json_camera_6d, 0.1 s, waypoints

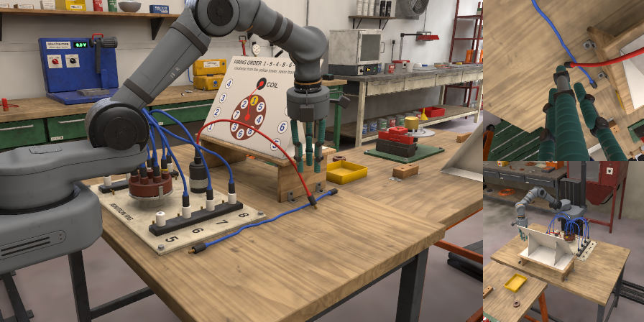R 173 10 1022, 9 89 45, -75 -23 62, 33. Base. Camera 446, -1 -96 -29
{"arm": {"position": [0.173, 0.010, 1.022], "rotation": [-0.652, 0.391, -0.649, -0.753, -0.234, 0.615], "gripper": 0.033}, "base": [0.000, 0.000, 0.000]}

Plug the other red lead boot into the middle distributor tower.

{"arm": {"position": [0.172, 0.009, 1.022], "rotation": [-0.644, 0.395, -0.655, -0.759, -0.228, 0.610], "gripper": 0.033}, "base": [0.000, 0.000, 0.000]}
